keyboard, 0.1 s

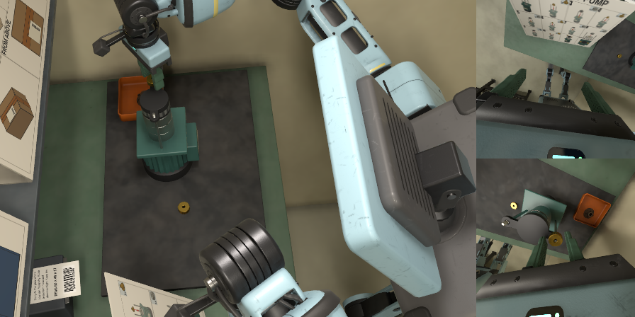R -218 1072 900, 0 100 0, -62 0 79, 36. L -21 877 302, 0 100 0, -22 0 98, 110. Base. Camera 1337, -3 84 54, 100 4 0

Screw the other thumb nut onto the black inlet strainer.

R> r8 q3
